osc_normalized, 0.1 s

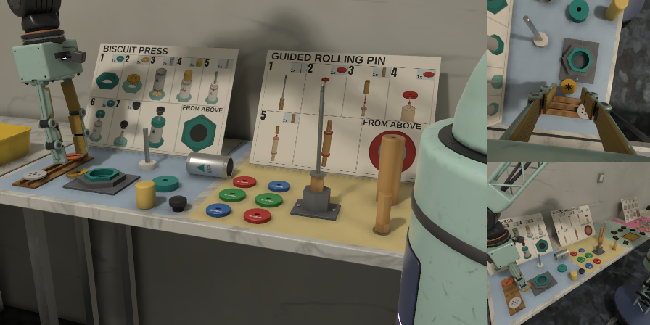R 893 -395 65, -14 0 -99, 0 100 0, 68. Base. Camera 157 519 419, 30 -89 -33, -95 -32 0

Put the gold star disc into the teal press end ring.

[-0.007, -0.005, -0.069, 0.000, 0.000, 0.000, 0.23, 0.000, 0.000, 0.000]
